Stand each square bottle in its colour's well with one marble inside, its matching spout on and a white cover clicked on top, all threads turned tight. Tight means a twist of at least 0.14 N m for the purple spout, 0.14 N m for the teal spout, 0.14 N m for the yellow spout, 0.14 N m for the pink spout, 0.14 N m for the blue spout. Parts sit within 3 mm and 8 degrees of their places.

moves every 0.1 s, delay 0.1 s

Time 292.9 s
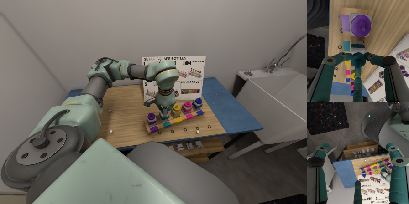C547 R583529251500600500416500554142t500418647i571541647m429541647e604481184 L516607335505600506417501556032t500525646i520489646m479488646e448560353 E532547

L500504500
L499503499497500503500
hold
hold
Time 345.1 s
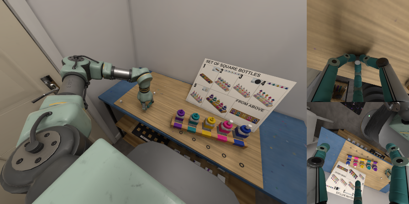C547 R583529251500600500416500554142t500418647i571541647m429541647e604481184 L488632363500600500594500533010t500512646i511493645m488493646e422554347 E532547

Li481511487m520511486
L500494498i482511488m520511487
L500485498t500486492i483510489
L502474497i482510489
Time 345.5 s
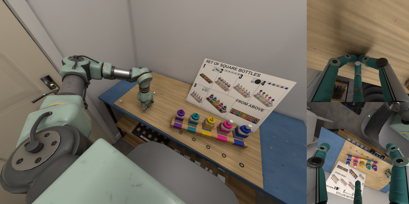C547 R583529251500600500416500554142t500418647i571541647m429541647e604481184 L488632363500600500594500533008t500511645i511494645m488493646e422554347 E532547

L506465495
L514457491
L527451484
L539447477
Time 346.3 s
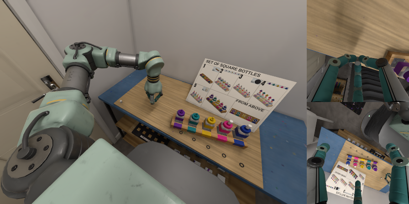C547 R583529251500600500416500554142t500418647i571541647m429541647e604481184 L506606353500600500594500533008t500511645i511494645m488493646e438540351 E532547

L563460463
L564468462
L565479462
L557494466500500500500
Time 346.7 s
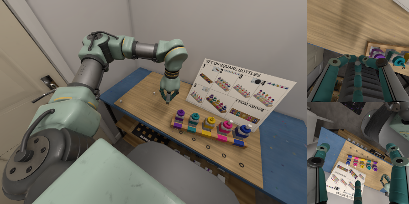C547 R583529251500600500416500554142t500418647i571541647m429541647e604481184 L525594342500600500594500533008t500511645i510494645m488493646e458534352 E532547

L542510475
L525517484
L511514492
hold
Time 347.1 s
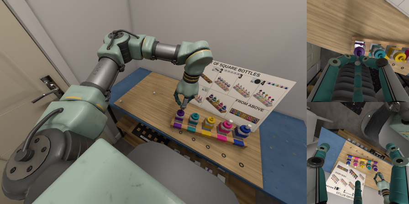C547 R583529251500600500416500554142t500418647i571541647m429541647e603481184 L537596335499600500594501533008t500511645i510494645m488494646e469535352 E532547

Li483508490m519511488
hold
hold
hold
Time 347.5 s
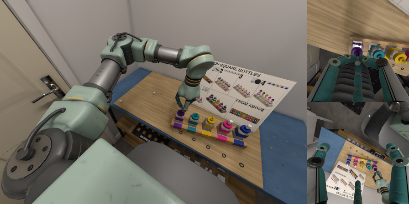C547 R583529251500600500416500554142t500418647i571541647m429541647e604481184 L539598334500600500594500533008t500511645i510494645m488494646e471536352 E532547

hold
hold
L498499500i484508490
hold
hold
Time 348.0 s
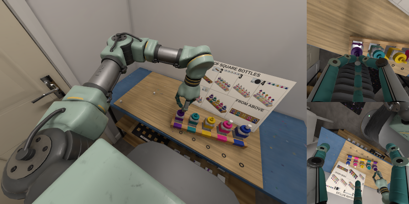C547 R583529251500600500416500554142t500418647i571541647m429541647e604481184 L539598334500600500594500533008t500511645i510493645m488494646e471536352 E532547

hold
L498500500
L497501500
L497503500
L498505500
L499507500
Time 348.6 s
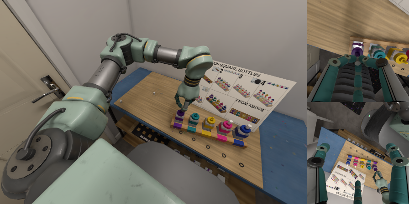C547 R583529251500600500416500554142t500418647i571541647m429541647e604481184 L538599334500600500594500533008t500511645i510493645m488494646e470537352 E532547

L499509500
L499509499
L499509499t499488493i485509490m519510487
L499509499
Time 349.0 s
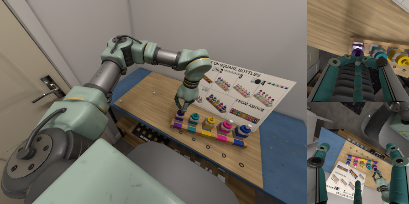C547 R583529251500600500416500554142t500418647i571541647m429541647e604481184 L538601334500600500594500533008t500511645i510493645m488494646e471539352 E532547

L499508500
L499507500t499487493i484509490m520510487
L499506500t499486492i483510489m521511486
L499506500t499485492i482511488m523512485
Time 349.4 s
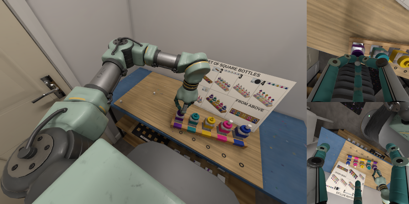C547 R583529251500600500416500554142t500418647i571541647m429541647e604481184 L539603334500600500594500533008t500511645i510494645m488494645e471540353 E532547

Lt499485492
Lt499485492i481511488
Lt499485492
L498505500
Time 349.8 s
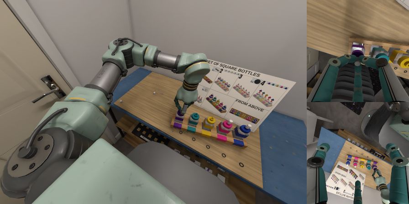C547 R583529251500600500416500554142t500418647i571541647m429541647e604481185 L539604335500600500594500533007t500510645i510494645m488493645e471540353 E532547

hold
Lt499489494i486508492m517509490
L499504500t500496498i495503497m506503497
L499503500t500501500i501500500m499500500
Lt500502500i502499500m499499500
L498500499t500503500i503499500m498499500
L498490499t500504500i503498500m497498500
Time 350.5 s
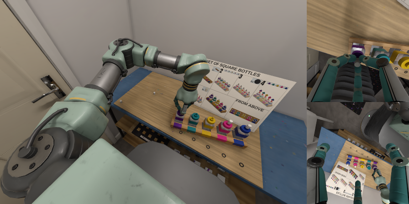C547 R583529251500600500416500554142t500418647i571541647m429541647e604481185 L539605335500600500594500533012t500512645i512493645m486492646e471541353 E532547

L498479499t500508501i506497501m495497501
L497470502500498500500t500507501i505497501m495497501
L494466508500496500500t500505501m498499501
L485470525500493500500t500503501i502499501
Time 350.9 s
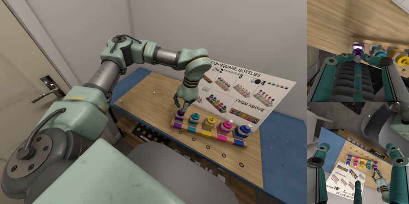C547 R583529251500600500416500554142t500418647i571541647m429541647e604481184 L538599335500600500594500534025t500520646i517490646m481489646e470538352 E532547

L475477543500490500500
L466492559500490500500
L460505567500491500500
L458517569500492500500
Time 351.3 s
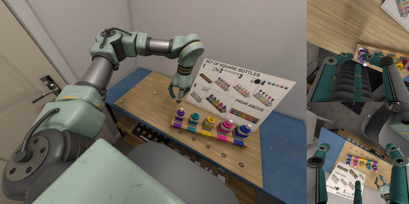C547 R583529251500600500416500554142t500418647i571541647m429541647e604481184 L530593350500600500590500544027t500522647i519489647m481489647e459534352 E532547

L459523570501493500500
L459528569501494500500
L460531568501494500500
L461534567501494500500
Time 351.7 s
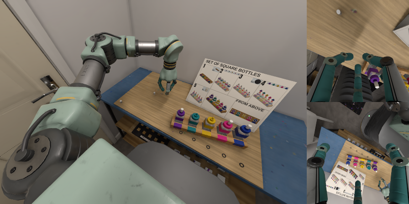C547 R583529251500600500416500554142t500418647i571541647m429541647e604481184 L517601372500600500587500550027t500522647i519489647m481489647e450539353 E532547

L461537565501493500500
L464542561501492500500
L467545554501491500500
L475544541501490500500
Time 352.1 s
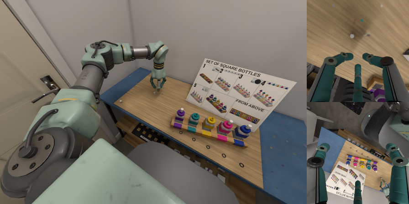C547 R583529251500600500416500554142t500418647i571541647m429541647e604481184 L507612390500600499583500556027t500522647i519489647m481489647e447544353 E532547

L484540527501491500500
L492527513501493500500
hold
L499504501
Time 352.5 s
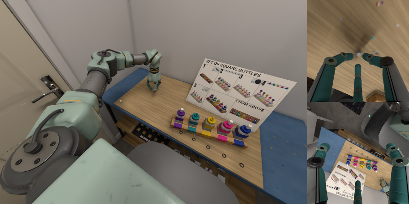C547 R583529251500600500416500554142t500418647i571541647m429541647e604481184 L502625399500600500577500563027t500522647i519489647m481489647e449552353 E532547

hold
hold
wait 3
L500498498
L501498497
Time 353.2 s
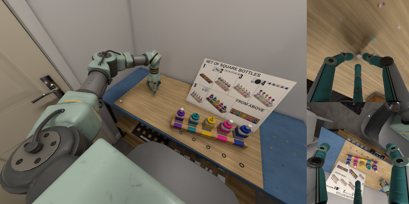C547 R583529251500600500416500554142t500418647i571541647m429541647e604481184 L502625399500600500577500564027t500522647i519489647m481489647e449553354 E532547

hold
L500498498
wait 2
L500504499
L501510499
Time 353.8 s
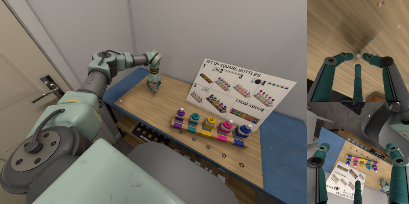C547 R583529251500600500416500554142t500418647i571541647m429541647e604481184 L502625399500600500577500564027t500522647i519489647m481489647e449553354 E532547

L502516499
L501518499
L501515499
L500512499
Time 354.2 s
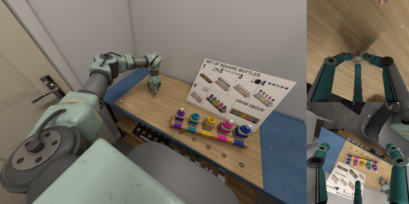C547 R583529251500600500416500554142t500418647i571541647m429541647e604481184 L503629399500600500577500564027t500522647i519489647m481489647e450555354 E532547

hold
hold
hold
hold
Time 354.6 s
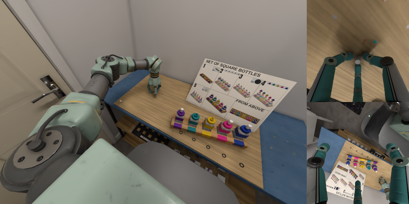C547 R583529251500600500416500554142t500418647i571541647m429541647e604481184 L503632399500600500577500564027t500522647i519489647m481489647e451557354 E532547

Lt500496500i496502500m504502500
Lt500495500
Lt500495500i495502500m505502500
Lt500495500i495503500m505503500
Lt500497500i498502500m502501500
